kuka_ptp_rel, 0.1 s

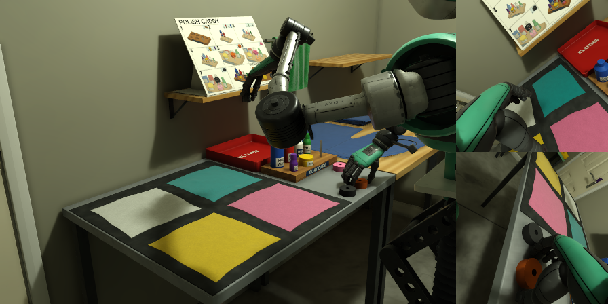R joints 28 80 -64 123 61 -24 -28, 354 -223 816, 24 -10 -97, 36 93 0, 67, tips 15 6 125, 21 89 125, 4 87 126, -13 89 122, -28 90 109. L joints 73 30 -50 107 45 -103 53, 522 85 1136, 0 0 -100, -100 0 0, 96, tips 15 12 123, 21 -106 124, 4 -106 125, -12 -107 122, -28 -104 102. Torso joints 311. Base. Camera -217 1057 1365, 65 -70 -30, -74 -67 -3

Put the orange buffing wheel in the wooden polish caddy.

R: PTP_REL {A1 0.02, A2 0.00, A3 -0.01, A4 -0.02, A5 0.05, A6 0.01, A7 -0.04}
R: GRIP(65.3)
R: SET_thumb({thumb_x 0.0, thumb_y 1.4, thumb_z -0.2})
R: SET_middle({middle_x 0.0, middle_y -1.5, middle_z 0.0})
R: SET_little({little_x 0.0, little_y -1.0, little_z -0.1})
